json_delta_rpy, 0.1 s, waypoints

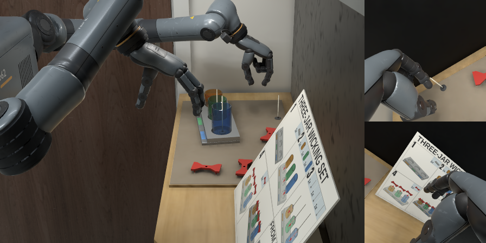R 480 -74 284, 0 0 -100, 100 0 0, 96, tips 17 -13 122, 29 106 123, 6 107 125, -18 107 121. L 653 426 134, -1 -1 -100, -99 -17 1, 9, tips 17 -28 123, 25 -64 125, 6 -44 75, -13 -41 67. Base. Camera 663 -1103 753, -14 89 -44, 99 13 -4

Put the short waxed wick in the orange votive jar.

{"right": {"position": {"x": -1.1, "y": 0.0, "z": -0.3}, "rotation": {"roll": 0.1, "pitch": 0.0, "yaw": 0.0}}, "left": {"position": {"x": 29.0, "y": 2.1, "z": -11.2}, "rotation": {"roll": 0.3, "pitch": -0.6, "yaw": 0.0}, "thumb": {"thumb_x": -0.1, "thumb_y": 0.0, "thumb_z": 0.0}, "index": {"index_x": -0.4, "index_y": -0.1, "index_z": 0.0}, "middle": {"middle_x": 0.0, "middle_y": -0.1, "middle_z": -0.7}, "ring": {"ring_x": -0.1, "ring_y": 0.0, "ring_z": -0.5}}}
